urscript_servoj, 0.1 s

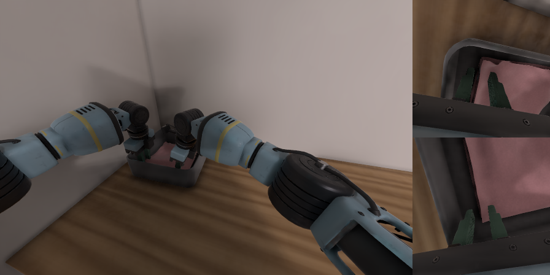R joints 123 -9 -77 44 81 -81 -23, 656 102 819, 14 26 -96, 96 -27 7, 25. L joints 129 26 -89 59 83 -91 107, 698 252 819, 11 8 -99, 96 -27 8, 25. Torso joints 256. Base. Head 0 30. Camera 250 0 1181, 87 0 -50, 0 -100 0
servoj([2.1541, -0.1532, -1.3385, 0.7680, 1.4110, -1.4065, -0.4042]) # right
rq_move(198) # right
servoj([2.2475, 0.4606, -1.5463, 1.0235, 1.4547, -1.5852, 1.8640]) # left
rq_move(196) # left
set_torso([0.256])
set_base([0.000, 0.000, 0.0000])
set_head([-0.0003, 0.5233])

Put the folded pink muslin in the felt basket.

servoj([2.1978, -0.1552, -1.3256, 0.7646, 1.4289, -1.4364, -0.4017]) # right
servoj([2.2836, 0.4529, -1.5285, 1.0094, 1.4590, -1.6243, 1.8627]) # left
set_base([0.000, 0.000, -0.0004])
